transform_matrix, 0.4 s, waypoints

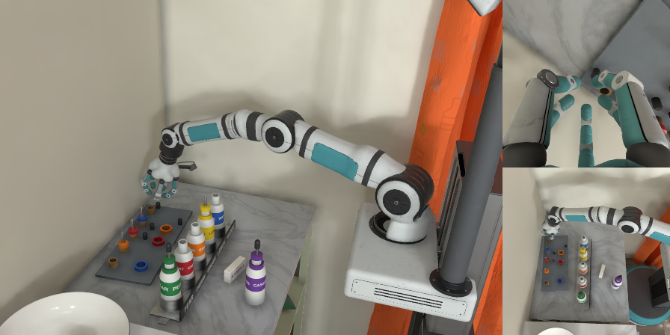R 855 -235 79, 34 -10 -93, 28 96 0, 37, tips 0 -27 146, 25 -8 147, 16 22 146, -16 22 147, -26 -8 146. Base. Camera 139 1166 995, 23 -85 -46, -96 -28 4
matrix: -0.898 0.277 0.343 0.855 0.258 0.961 -0.100 -0.235 -0.357 -0.001 -0.934 0.079; gripper: 0.037; thumb: 0.000 -0.027 0.146; index: 0.025 -0.008 0.147; middle: 0.016 0.022 0.146; ring: -0.016 0.022 0.147; little: -0.026 -0.008 0.146
base: 0.000 0.000 0.000

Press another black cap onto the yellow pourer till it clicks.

matrix: -0.898 0.277 0.343 0.855 0.258 0.961 -0.100 -0.234 -0.357 -0.001 -0.934 0.074; gripper: 0.036; thumb: 0.000 -0.026 0.146; index: 0.024 -0.008 0.147; middle: 0.015 0.021 0.146; ring: -0.015 0.020 0.147; little: -0.024 -0.008 0.146
